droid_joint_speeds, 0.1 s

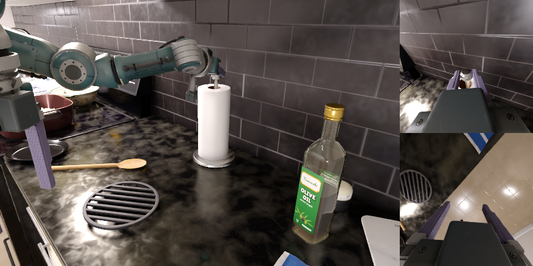R joints 85 5 -79 94 -94 101 -92, 294 23 231, 0 0 -100, 0 -100 0, 80. L joints 59 23 6 39 -56 -64 67, 471 587 283, 19 92 -33, 98 -20 0, 30. Torso joints 730. Camera 555 -212 436, -15 91 -39, 99 16 0

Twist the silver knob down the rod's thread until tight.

[0.00, 0.00, 0.00, 0.00, 0.00, 0.00, 0.00, 0.00, -0.61, 0.06, 0.25, 1.06, 0.52, 0.15, -0.77, 0.72, 0.000]
